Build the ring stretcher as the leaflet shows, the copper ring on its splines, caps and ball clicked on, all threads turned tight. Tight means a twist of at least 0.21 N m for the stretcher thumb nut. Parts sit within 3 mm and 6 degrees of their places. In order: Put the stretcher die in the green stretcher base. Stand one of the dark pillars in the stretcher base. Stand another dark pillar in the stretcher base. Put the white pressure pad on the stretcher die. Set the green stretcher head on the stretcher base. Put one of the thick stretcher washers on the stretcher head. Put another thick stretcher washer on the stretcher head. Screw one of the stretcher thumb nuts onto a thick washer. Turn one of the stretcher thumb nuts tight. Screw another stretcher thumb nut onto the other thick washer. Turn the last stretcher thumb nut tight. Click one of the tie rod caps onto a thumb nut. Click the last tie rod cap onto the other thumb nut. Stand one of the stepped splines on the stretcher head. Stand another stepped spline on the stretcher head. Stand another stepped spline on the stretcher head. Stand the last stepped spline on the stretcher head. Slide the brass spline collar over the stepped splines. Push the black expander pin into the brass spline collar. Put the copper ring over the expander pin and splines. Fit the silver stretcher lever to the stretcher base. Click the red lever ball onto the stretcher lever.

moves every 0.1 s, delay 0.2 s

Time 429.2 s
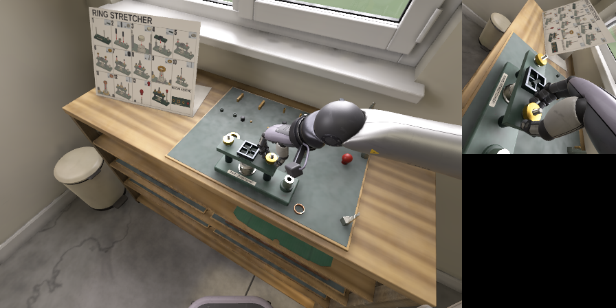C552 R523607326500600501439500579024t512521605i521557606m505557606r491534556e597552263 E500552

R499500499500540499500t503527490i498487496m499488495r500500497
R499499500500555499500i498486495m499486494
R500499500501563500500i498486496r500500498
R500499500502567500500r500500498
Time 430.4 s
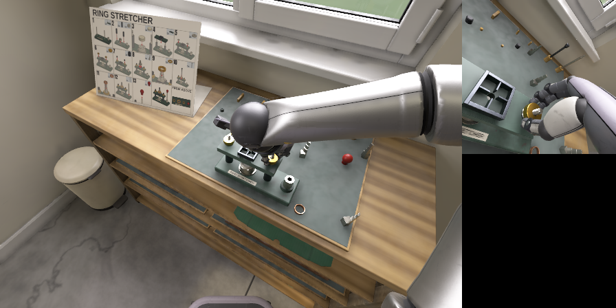C552 R524607326500600500582501558020t513523604i520555605m505556605r491534549e566534281 E500552

R500500498500568500500
R499499498500567500500r500501499
R499499498500566500500
R499499498500558499500
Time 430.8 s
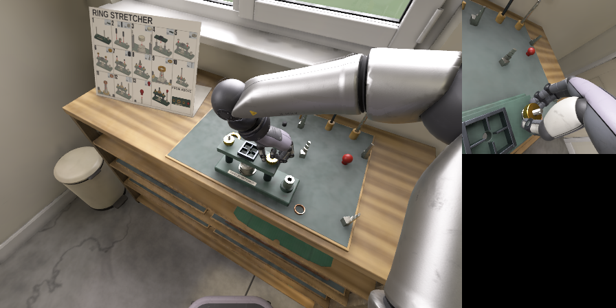C552 R524607326500600500599500487020t512523604i520555605m506556605r491535548e555535287 E500552

R498499499500547499500
R498499499500539499500
R498499499500534500500
R498499499500533500500
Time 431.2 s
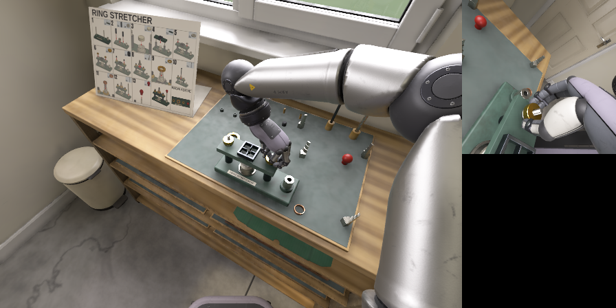C552 R523607326500600500571500429020t511523604i520555605m506556605r491536547e552539291 E500552

R497499499501532500500
R497499499501532500500t506526490i498488496m499486494r500501500
R497499500501532500500
R497499500501532501500
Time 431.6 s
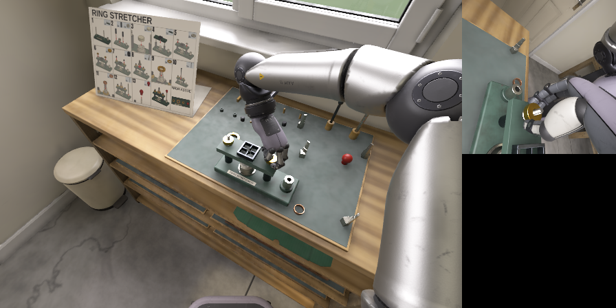C552 R523607326501600499540499408020t509523604i520554605m506557605r491536547e553541292 E500552

R498499501501532501500
R498499501501532501500t509525490e519506497
R498499501501532500500e525511497
R498499501501532500500e530515497
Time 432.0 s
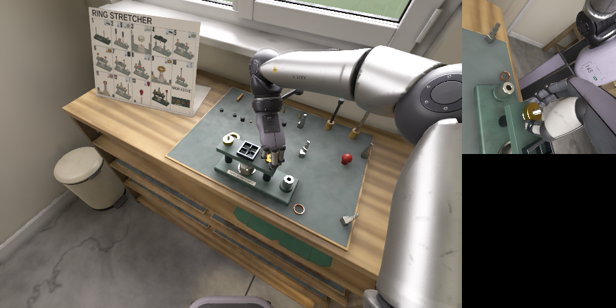C552 R523607327501600500507500400019t508524604i521555605m506556605r491537547e556542292 E500552

R498499501501532500500t511524491i497487495e533517495
R498499501501532501500e534517493
R499499501501533501500e534517491
R499499501501533501500t513525491m498485494e533516489
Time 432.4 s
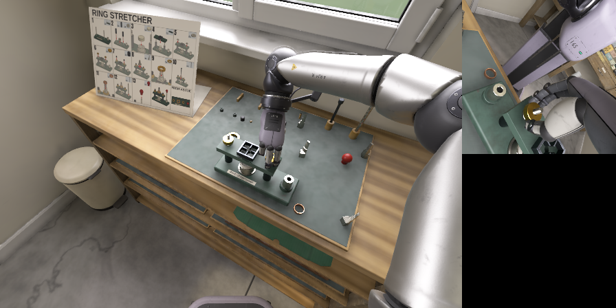C552 R523607327501600499473500404019t508524604i521555605m506557605r491537547e564546291 E500552

R499499501501533500500e532515487
R501500500501533500500e531514486
R502499500501532500500t513524490i496484494m500490495
R502499499501524500500i496483494m501492496
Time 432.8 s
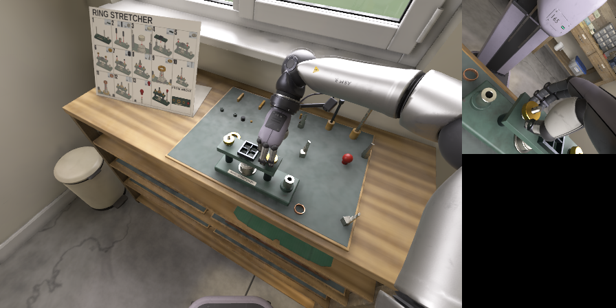C552 R523607327500600499442500419017t508525604i522556605m504554604r491537547e574551288 E500552

Rt514523490i497482494m501495498
R503499497
hold
hold
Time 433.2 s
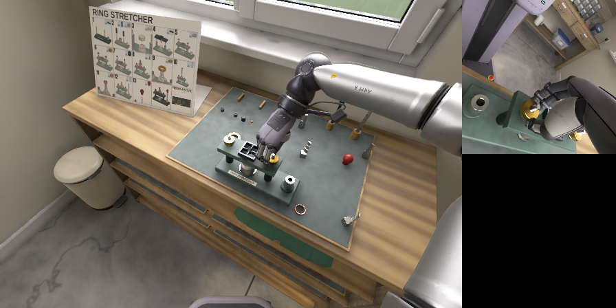C552 R523607327500600499421500438014t508527603i521557605m505551603r491537547e581553284 E500552

hold
Rt509512496i497489497m500496498
R503499497501499500500t501501500i500499500m500499500
R503499497501498500500t500499500i500501500m500501500
R503499498501497500500t501498500i500503500m500502500
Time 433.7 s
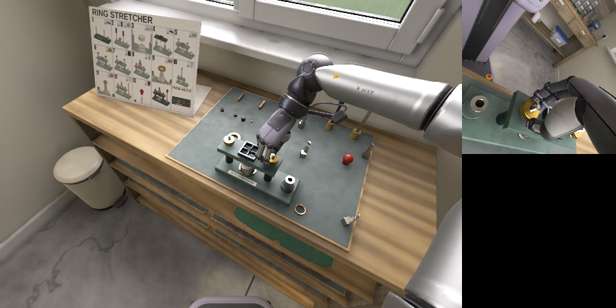C552 R523607327500600499420499440015t507527603i521557605m505552604r491537547e581553283 E500552

R502500498501497500500t502497500i500504500m500503500
R502499498501497500500t503492501i500507500m500507500r500499502
R501494498t505488501i499507500m501510500r500498505
R500487499t504491501i499503500m501510501r500498505
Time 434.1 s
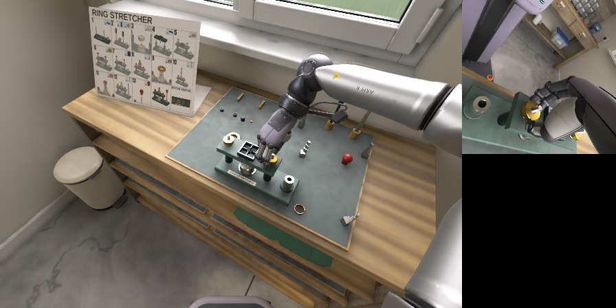C552 R524607327500600499422499438025t507522603i522562606m504557604r491536547e581553284 E500552

R499479500i499500500m501506501r500498505
R498474500501499500500t502499500m500501500r500499504
R498478499i499499500m500499500
R499487499r500500502
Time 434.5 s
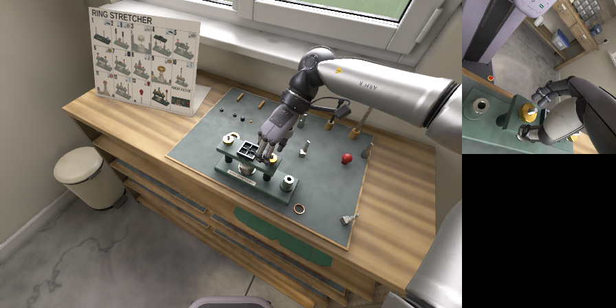C552 R524603327500600500422500437040t511514604i521565606m505566605r491534553e580552284 E500552

R499494499500499499500m500499500
hold
hold
hold
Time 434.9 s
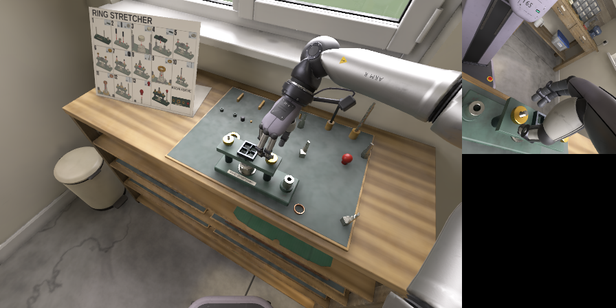C552 R524599327500600500423500436038t512514604i520565606m505565605r491534555e580550283 E500552

hold
Rt500498501i499504501m500496499
Rt500490501i497512501m499483490
Rt500482500i495519499m499477476
Rt500479498i495519497m500477464
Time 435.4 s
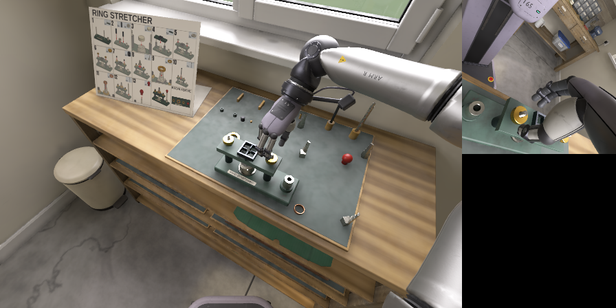C552 R524599327500600500423500436040t512513605i519567606m505562604r491534555e580550283 E500552

Ri496513497m501488469
hold
Rm500499493
Ri499501500m500500497
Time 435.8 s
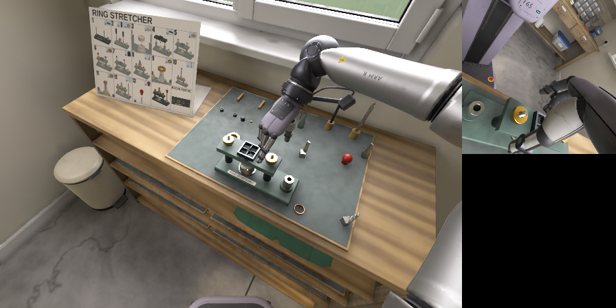C552 R524599327500600500423500436058t512492604i514588604m505537567r491534555e580550283 E500552

hold
hold
R499498500500494500500t501512502i500488502
R498497500500487500500t501517502
R498496501500480500500t500515501i500488501
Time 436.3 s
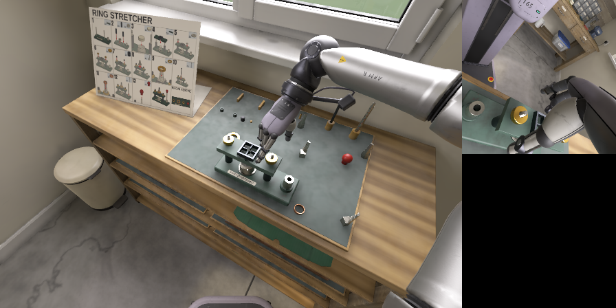C552 R524599327500600500423500436060t512490603i513589604m505537562r491534555e579550283 E500552

R498496501500476500500t500511500i500489500
R498496502500474500500t500510500i500489500
R497497503500473500500t500513500i500489500
R497497504500471500500i500489500
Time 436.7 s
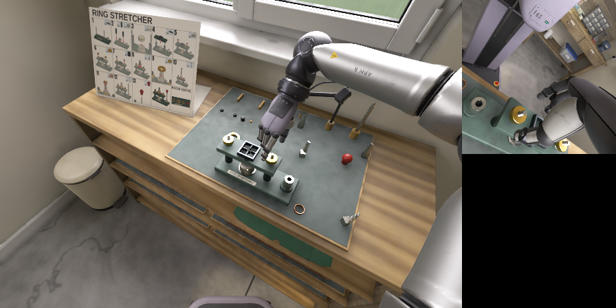C552 R524598327500600500435500424036t513507605i513574606m505537562r491534555e576550286 E500552

R496498504500470500500t500505499i500495499
R496498506500468500500t500500499i500497500
R496498507500466500500t500504499i500493499
R496499509500463500500t501514497i502484497m500500498r500500498
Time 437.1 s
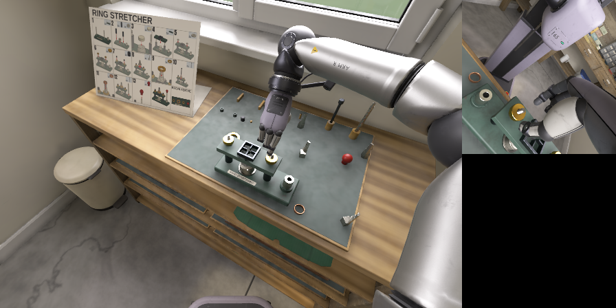C552 R523597329500600500461500408018t513519605i513562606m505537562r491534555e569550290 E500552

R495499511500460499500t500502500i500496499m500499500r500500501e462492510
R494500514500457499500t499497501i499504501m500500501r500500501e453481505
R494499516500455499500t499493502r500500501e448476501
R494499519500454500500e450480499
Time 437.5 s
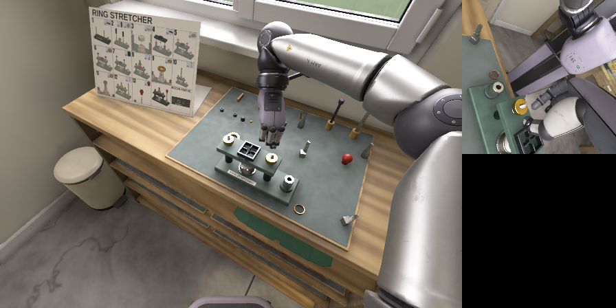C552 R522597331499600500500500400005t513526603i514551604m505537561r491534554e560551295 E500552

R494500521500453500500e458488499
R494501523500453500500e466495500
R493503524500454500500e469496499
R492503526500454500500e471495497
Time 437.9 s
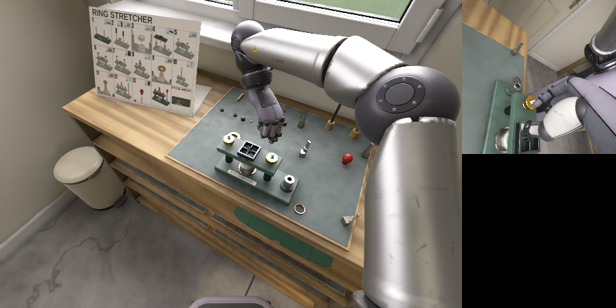C552 R521597337500600500547500412016t512519605i513559606m505537563r491534555e545544295 E500552

R492504527500455500500e474494496
R492504529500455500500e480496497
R492506531500455500500
R492507532501456500500
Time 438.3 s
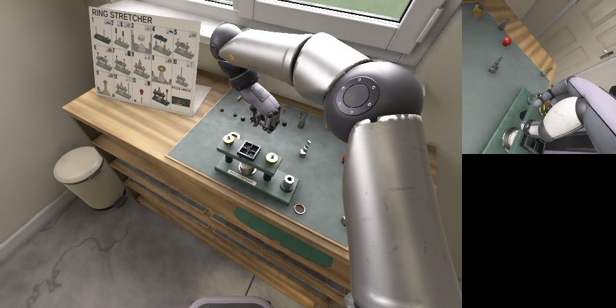C552 R519599345500600500584500445016t512519605i513559606m505537563r491534555e536543295 E500552

R491509533501456500500
R491510534501457500500
R491511536500458500500
R491513537500458500500
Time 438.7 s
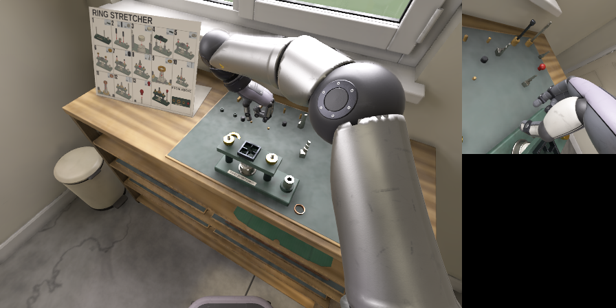C552 R516601356500600500599500490016t512519605i513559606m505537563r491534555e532543295 E500552

R491514538500459500500
R490517538501460500500
R490520539501461500500
R491525539501462501500
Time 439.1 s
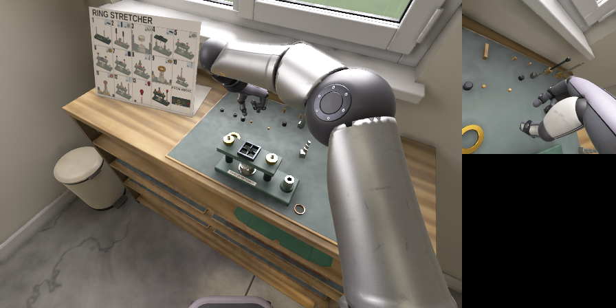C552 R514605367500600499594500535016t512519605i513559606m505537563r491534555e532546296 E500552

R491529539501464501500
R492535535501468501500
R493539530501473501500
R495538521500481501500
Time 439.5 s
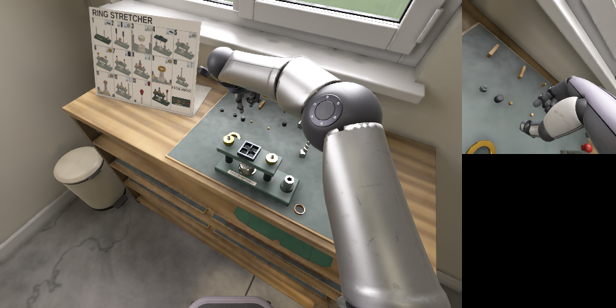C552 R511612380501600499571500570016t512519605i513559606m505537563r491534555e533553300 E500552

R497534512500488500500
R498523505
hold
hold
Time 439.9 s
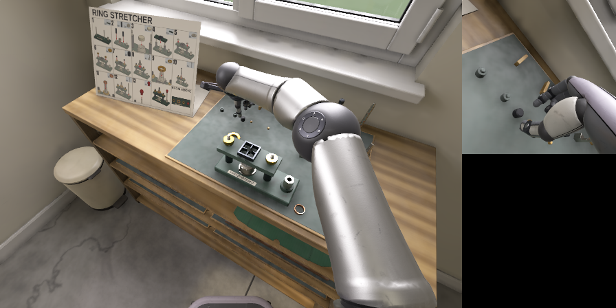C552 R509624388500600499552500585016t512519605i513559606m505537563r491534555e533563302 E500552

hold
hold
R501504501
R502508502
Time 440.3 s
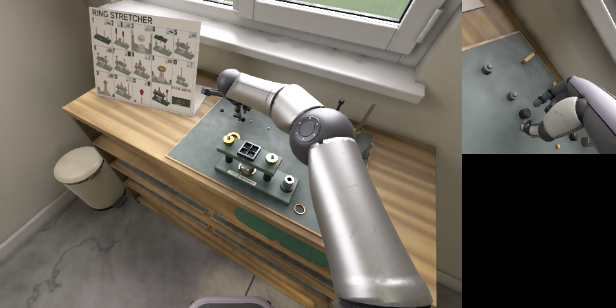C552 R509627388501600500550500586016t512519605i513559606m505537563r491534555e533565303 E500552

R503512502
R502512501
R501508500
hold
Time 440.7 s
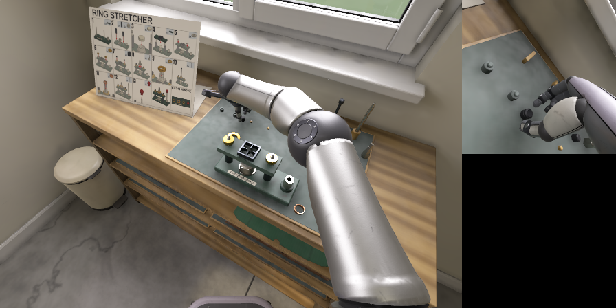C552 R510629389501600499550500586016t512519605i513559606m505537563r491534555e532567303 E500552

hold
hold
hold
Rt500508500i500494500
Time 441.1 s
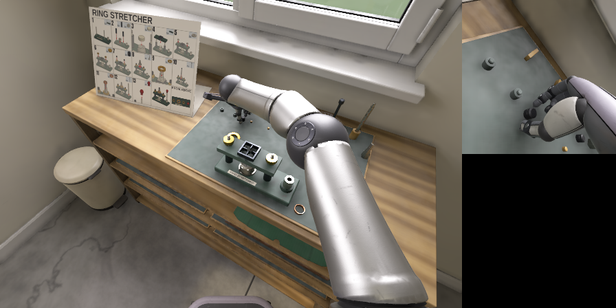C552 R510632389501600500550500586016t512519605i513559606m505537563r491534555e532568303 E500552

R500500499
Ri500494500
Rt501506500i501493500
Rt501506500i501494500
Rt500502499i500497499
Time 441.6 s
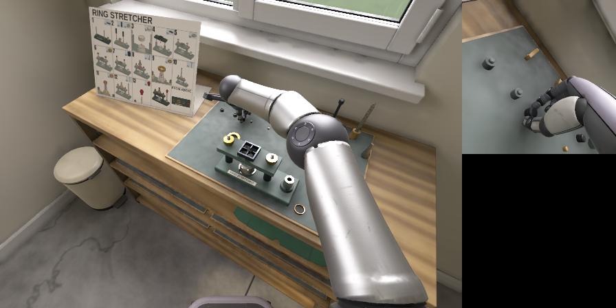C552 R510632389501600500550500586006t512526605i513553606m505537563r491534555e532568303 E500552

Rt501506497i501494497m500500499r500500499
Rt500508497i501492497m500500497r500500497
Rt500509497
Rm500500497
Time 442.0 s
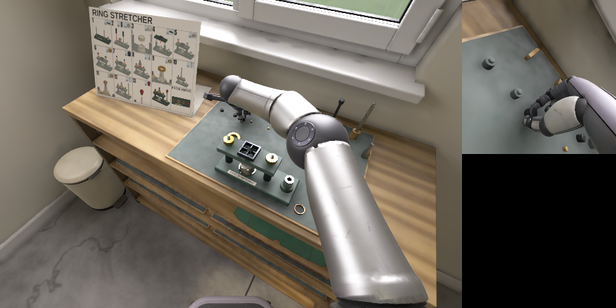C552 R510632389501600500550500586004t513528604i513551605m505537562r491534554e532568303 E500552

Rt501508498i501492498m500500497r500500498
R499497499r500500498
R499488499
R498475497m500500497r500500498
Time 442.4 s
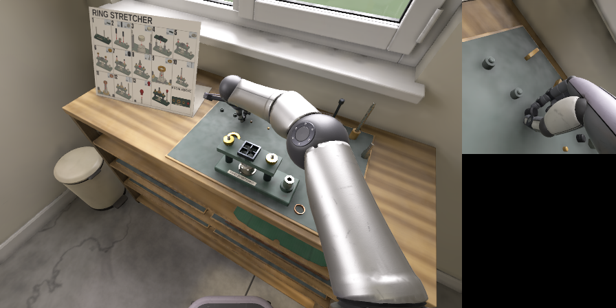C552 R510632389501600500550500586003t512528604i513551606m505537558r492534552e532568303 E500552

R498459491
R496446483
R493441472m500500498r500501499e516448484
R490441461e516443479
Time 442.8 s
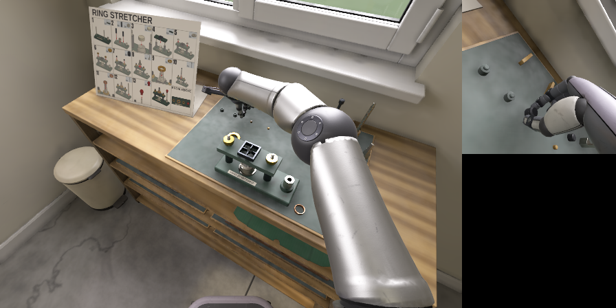C552 R510624388500600500551500586003t513528604i513551606m505537556r492534550e533565303 E500552

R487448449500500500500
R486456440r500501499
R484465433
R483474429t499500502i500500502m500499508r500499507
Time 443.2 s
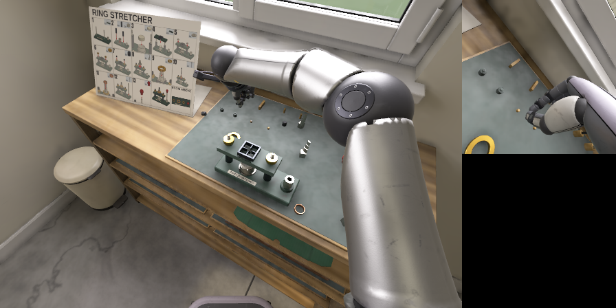C552 R507607376500600500550499586000t513534603i514544604m505537554r491535549e538547297 E500552

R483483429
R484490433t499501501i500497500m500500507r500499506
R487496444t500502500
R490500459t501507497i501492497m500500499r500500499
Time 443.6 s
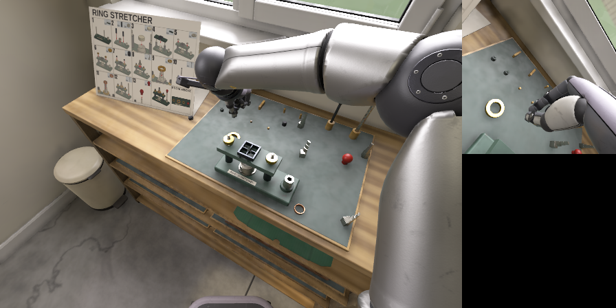C552 R501598355500600501550499586000t512533605i514545606m505536561r492534555e544533287 E500552

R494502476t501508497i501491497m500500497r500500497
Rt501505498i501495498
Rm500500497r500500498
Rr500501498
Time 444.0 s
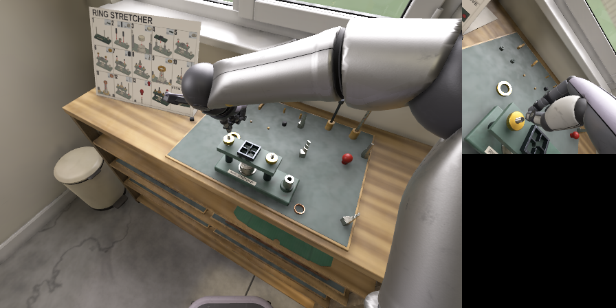C552 R498598343500600500550499586000t512535604i514543605m505536560r492534554e545527282 E500552

Ri501496499
R500499500t501504499
R500496501500502500500t500499500i500501500m500500501r500500501
R502493503500504500500t500491500i499510500m500500503r500499503
R506494507500510500500t500486500i498515500m500500504r500499504
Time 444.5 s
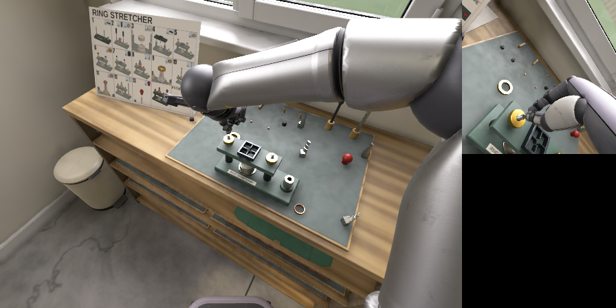C552 R498598342500600500550500586000t513534604i514543606m505536558r492535551e545527282 E500552

R510498512500516500500
R515504519500524500500i499508500
R519508525500531500500m500500501
R522512528501535500500
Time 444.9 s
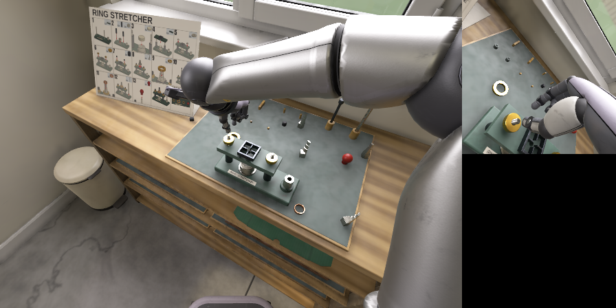C552 R500597344500600500558500582010t513523604i513556606m505536561r492534555e544527282 E500552

R524516530501537499500
R524520529501538499500
R523523529500537500500
R521528526500534500500
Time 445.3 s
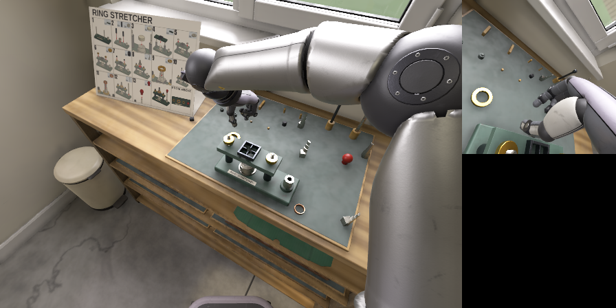C552 R507600353500600500582500557015t513520604i513558606m506536562r492534555e538533288 E500552

R518531522500529500500
R513531515501521499500
R508527509501513499500
R504518504
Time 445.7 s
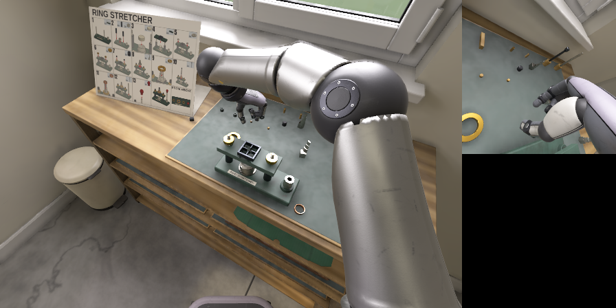C552 R514610362500600499598500518015t513520604i513558606m506536562r492534555e531548297 E500552

hold
hold
hold
hold
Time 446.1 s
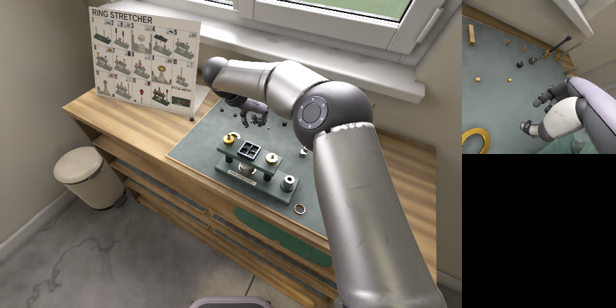C552 R516616364500600500599500510015t513520604i513558606m506536562r492534555e530551298 E500552

B501501500
B504507500
B509518499
B515530499
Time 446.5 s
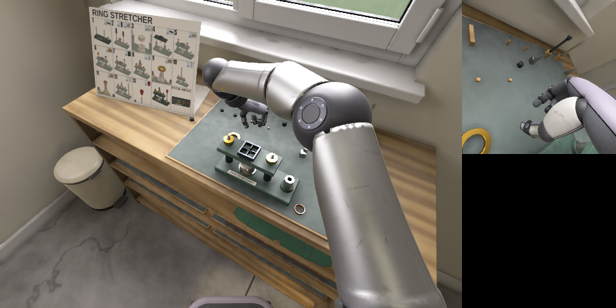C552 R516616364500600500599500510015t513520604i513558606m506536562r492534555e530552299 E500552

B521541499
B525549499
B528554499
B530556498
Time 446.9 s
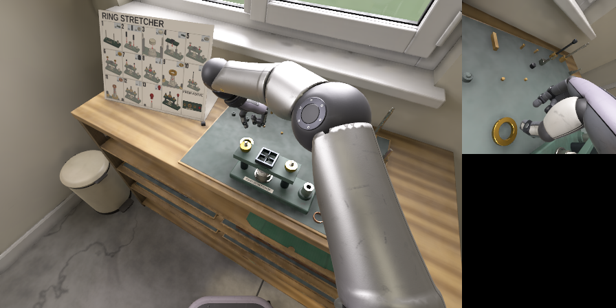C552 R515616364500600500599500511015t513520604i513558606m506536562r492534555e532552298 E500552

B530556498
B528554499
B524548499
B520539499
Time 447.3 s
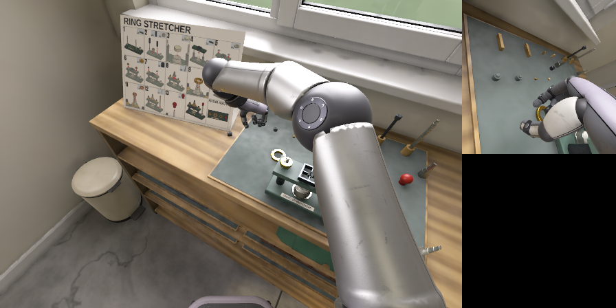C552 R516616364500600500599500511015t513520604i513558606m506536562r492534555e533552297 E500552

B515528499
B509517500
hold
hold
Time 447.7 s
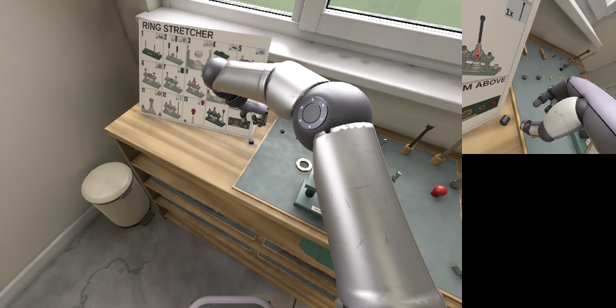C552 R516616364501600500599499510015t513520604i513558606m506536562r492534555e532551298 E500552

hold
hold
hold
hold
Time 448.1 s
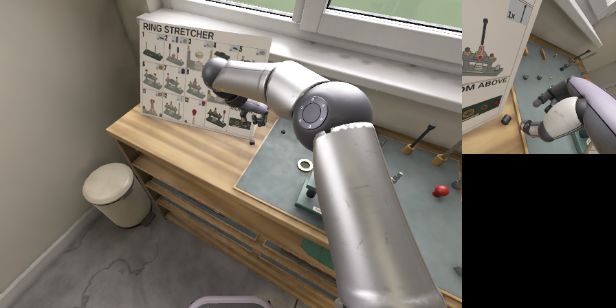C552 R516616364500600500599500511015t513520604i513558606m506536562r492534555e530551299 E500552

hold
hold
E487498
E459496
